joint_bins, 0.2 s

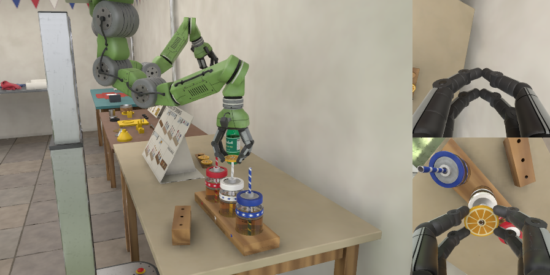R joints 49 -11 66 55 124 144 -66, 362 -517 216, 0 0 -100, -77 64 0, 34, tips 19 -24 146, 18 25 146, -18 26 146, -18 -26 146. L joints 11 3 62 75 125 139 -52, 602 307 416, 51 13 -85, 83 21 52, 0, tips 18 7 146, 18 -6 146, -18 -9 146, -18 4 146. Torso joints 840. Base. Camera -44 -1457 543, 31 91 -25, 94 -33 -1

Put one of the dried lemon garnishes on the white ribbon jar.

127 129 123 131 131 124 132 38 128 128 128 128 128 128 128 128 128 128 128 128 128 128 128 128 128 128 128 0 128 128 128 128 128 128 128 128 128 128 128 128 128 128 128 128
